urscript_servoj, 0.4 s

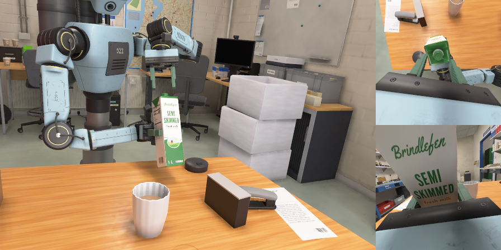R joints 12 20 -47 102 -84 -84 -98, 471 -229 157, 77 -56 30, -61 -79 7, 66. L joints 89 -1 -76 96 -112 83 33, 406 -166 293, 34 -39 -85, -87 -48 -13, 54. Torso joints 275. Camera 834 -1014 445, -35 89 -29, 92 38 9
servoj([0.2108, 0.3496, -0.8256, 1.7885, -1.4721, -1.4584, -1.7120]) # right
rq_move(102) # right
servoj([1.5604, -0.0157, -1.3229, 1.6837, -1.9593, 1.4473, 0.5761]) # left
rq_move(129) # left
set_torso([0.275])

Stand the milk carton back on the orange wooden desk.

servoj([0.2197, 0.3573, -0.8269, 1.7760, -1.4924, -1.4548, -1.6998]) # right
rq_move(115) # right
servoj([1.5725, -0.0274, -1.3283, 1.6760, -1.9565, 1.4678, 0.5865]) # left
